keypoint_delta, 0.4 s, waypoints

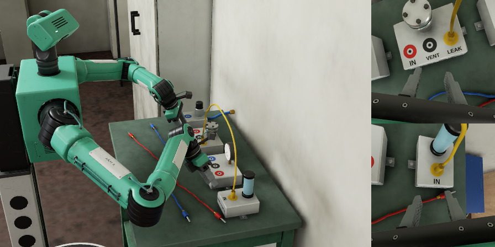R 91 988 1376, 51 85 -14, 40 -38 -83, 42. L -12 984 1789, 40 90 14, -19 24 -95, 42. Base. Camera 1103, 0 48 88, 100 0 0

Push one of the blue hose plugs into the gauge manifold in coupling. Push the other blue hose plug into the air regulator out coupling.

R474490512452515462488506495 L480491539433516522463511510 B500500500
